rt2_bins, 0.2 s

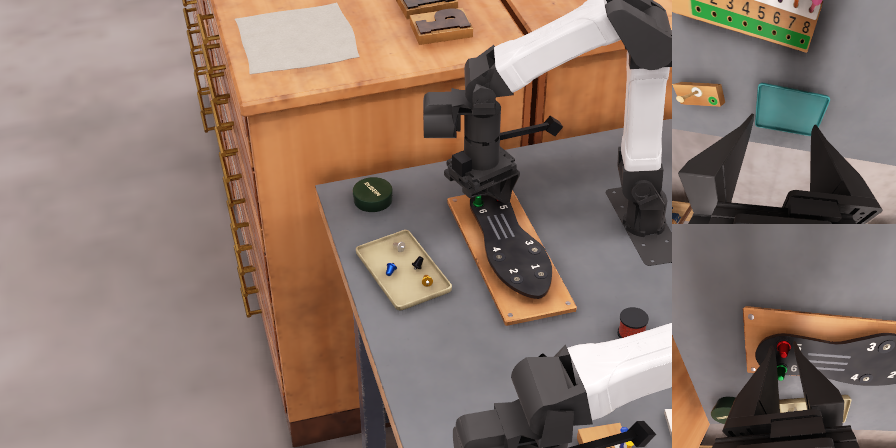R 287 -377 829, -1 1 -100, -36 93 1, 25. L 396 295 889, 1 -4 -100, -4 100 -4, 75. Camera 725 1032 2048, -8 -75 -66, -99 16 -6

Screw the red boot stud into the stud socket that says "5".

0 128 127 129 128 126 218 171 128 128 128 128 128 128 0
